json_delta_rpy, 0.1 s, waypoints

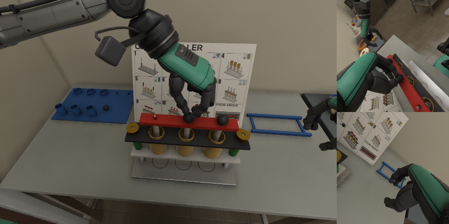R 387 -273 1006, -1 0 -100, 99 13 -1, 38, tips 15 20 124, 24 73 125, 7 73 125, -10 40 66, -21 39 60. L 363 19 1062, 1 -1 -100, 10 99 -1, 2, tips 15 -40 123, 23 -57 124, 6 -57 125, -10 -42 59, -21 -40 54. Base. Head 11 43. Camera 125 15 1320, 65 14 -75, 19 -98 -2

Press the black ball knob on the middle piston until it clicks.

{"right": {"position": {"x": -0.7, "y": 0.3, "z": 1.7}, "rotation": {"roll": 0.0, "pitch": -0.1, "yaw": 0.0}, "thumb": {"thumb_x": 0.1, "thumb_y": 0.1, "thumb_z": 0.0}, "index": {"index_x": 0.0, "index_y": 0.1, "index_z": 0.0}, "middle": {"middle_x": 0.0, "middle_y": 0.1, "middle_z": 0.0}, "ring": {"ring_x": -0.1, "ring_y": 0.9, "ring_z": -0.6}, "little": {"little_x": 0.3, "little_y": 0.0, "little_z": 0.2}}, "left": {"position": {"x": -1.3, "y": 0.4, "z": -0.1}, "grip": 0.04, "thumb": {"thumb_x": 0.0, "thumb_y": 0.9, "thumb_z": 0.5}, "index": {"index_x": 0.0, "index_y": -0.2, "index_z": 1.1}, "middle": {"middle_x": 0.0, "middle_y": -0.3, "middle_z": 0.2}, "ring": {"ring_x": -0.1, "ring_y": 0.1, "ring_z": -0.2}, "little": {"little_x": -0.3, "little_y": -0.7, "little_z": -0.8}}, "base": {"forward": 0.2, "left": 0.5, "turn_left": 0.0}}
